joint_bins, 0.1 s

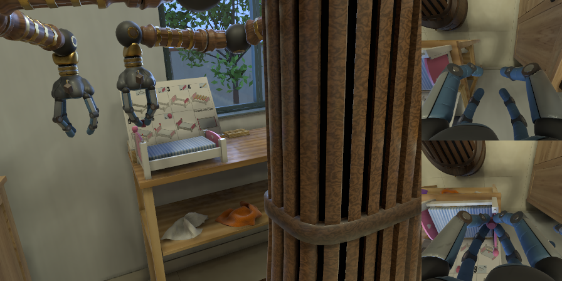R joints -20 77 -83 83 76 -96 59, 432 363 972, -1 -1 -100, 73 68 -1, 18, tips 0 -18 178, 18 0 178, 1 19 179, -20 0 178. L joints 93 89 -99 117 85 -83 -22, 490 564 963, 0 0 -100, -69 73 0, 61, tips 0 40 178, 40 0 179, 0 -41 179, -40 0 178. Torso joints 344. Base. Camera -561 496 1144, 90 -34 -26, -38 -92 -8

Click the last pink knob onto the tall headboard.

127 128 128 126 128 128 128 4 128 128 128 128 128 128 128 128 128 128 128 128 128 128 128 128 128 128 128 79 128 128 128 128 128 128 128 128 128 128 128 128 128 128 128 128
